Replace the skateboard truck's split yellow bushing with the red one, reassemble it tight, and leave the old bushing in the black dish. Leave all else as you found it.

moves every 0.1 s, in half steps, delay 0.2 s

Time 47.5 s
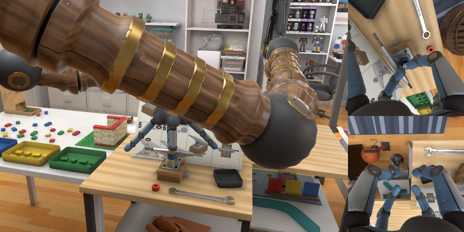C519 R571594447500600500449500586049t500465679i535500678m500535678r465500678e543543347 L500610475500600500510500400011t500515663i646500658m500484664r355500659e414534426

L507506504500408500500t500499498i492500506r505500504
L509506502500408500500i492500506m499506497r507500506
L507506501500416500500i492500506r506500505
L507506501502448501500i494500505r506500504
Li494500504r503500502
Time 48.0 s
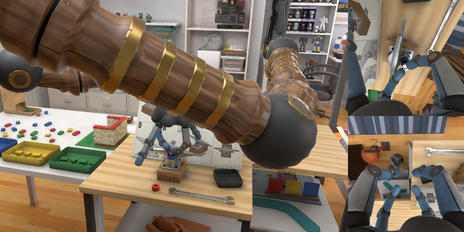C519 R571594447500600500449500586049t500465679i535500678m500535678r465500678e543543347 L500610475500600499578499437011t500514663i639500663m500484663r360500663e415535424

Li492500505r502500501
Lr505500503
hold
L509502502r506500504
L507496501r505500503
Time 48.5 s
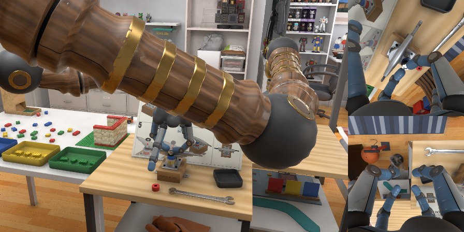C519 R571594447500600500449500586049t500465679i535500678m500535678r465500678e543543347 L500610475500600500590500457011t500514663i628500670m500484663r366500667e415535423

L507488501
L506482500500502500500
L493478496499516502500m500503498
L477478491499532502500t500499499e433572527
L464486487499546502500t500497501i519500486m501502502r481500486
